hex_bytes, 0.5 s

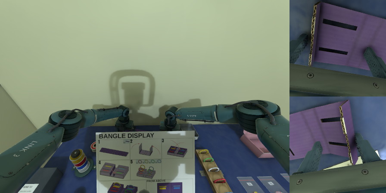R 144 554 405, -3 100 0, 97 3 -23, 63. L -137 587 467, -1 100 1, 98 2 -21, 109. Base. Camera 603, 0 51 86, 100 0 0

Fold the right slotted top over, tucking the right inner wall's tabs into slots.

8086096FA8967FF8033D7800800800800800800000800800800
